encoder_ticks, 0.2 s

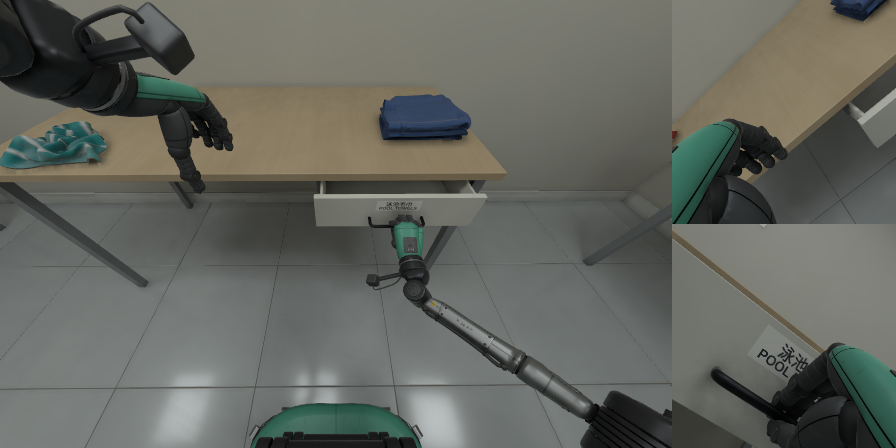R joints 28 34 -49 87 -82 -44 121, 629 -173 686, 85 0 -53, 53 -1 85, 0, tips 16 40 123, 22 53 126, 5 51 125, -13 56 122, -27 54 110. L joints 131 70 -94 132 76 -77 58, 484 187 1003, 9 -1 -100, -99 10 -9, 79, tips 15 1 125, 21 -94 126, 3 -94 125, -12 -95 122, -28 -95 107. Torso joints 159. Base. Head 0 35. Camera 192 0 1195, 66 0 -75, 0 -100 0
2364,2435,1486,3036,1113,1543,3427,0,16,40,123,22,53,126,5,51,125,-13,56,122,-27,54,110,3537,2849,977,3545,2911,1177,2710,79,15,1,125,21,-94,126,3,-94,125,-12,-95,122,-28,-95,107,159,0,0,2048,2048,2447

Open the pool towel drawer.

2316,2477,1473,3110,1121,1500,3415,0,20,68,108,19,30,115,5,42,120,-12,51,119,-27,51,109,3539,2851,978,3549,2912,1175,2712,79,15,0,125,21,-93,126,4,-94,125,-12,-94,122,-27,-96,107,159,0,0,2048,2048,2447
